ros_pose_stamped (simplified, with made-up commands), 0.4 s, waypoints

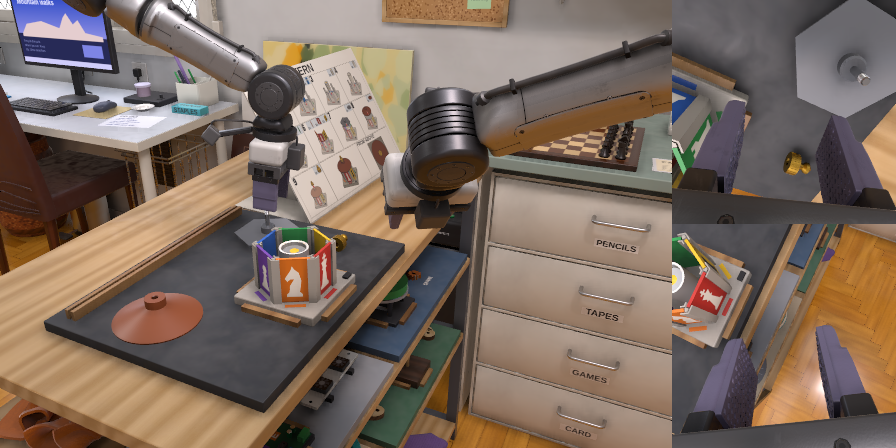R 302 -69 208, 50 46 -74, 68 -73 0, 44. L 371 245 127, -6 10 -99, 90 44 -1, 52. Base. Camera -287 -407 513, 71 56 -43, 61 -79 -2
right_pose: {position: {x: 0.3019, y: -0.0686, z: 0.2078}, orientation: {x: -0.867, y: -0.340, z: -0.338, w: 0.133}}
right_gripper: {position: 0.0437}
left_pose: {position: {x: 0.3705, y: 0.2455, z: 0.1266}, orientation: {x: -0.530, y: -0.846, z: -0.026, w: 0.055}}
left_gripper: {position: 0.0516}
base: {forward: 0.0000, left: 0.0000, turn_left: 0.000}

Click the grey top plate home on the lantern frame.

right_pose: {position: {x: 0.3023, y: -0.0686, z: 0.2076}, orientation: {x: -0.867, y: -0.340, z: -0.338, w: 0.133}}
left_pose: {position: {x: 0.4131, y: 0.2993, z: 0.1032}, orientation: {x: -0.572, y: -0.820, z: 0.002, w: 0.001}}
base: {forward: 0.0000, left: 0.0001, turn_left: 0.000}
